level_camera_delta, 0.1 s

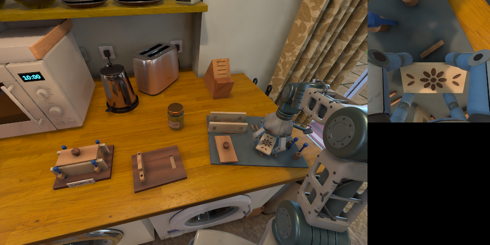R 384 570 449, 0 100 0, -99 0 -12, 85, tips 0 -51 157, 52 0 157, 0 53 157, -54 0 157. Base. Head 21 45. Camera 624, 0 71 71, 100 0 0

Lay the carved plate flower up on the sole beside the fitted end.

R469476494500504500485t500509499i485500497m500485497r516500497 B500500500
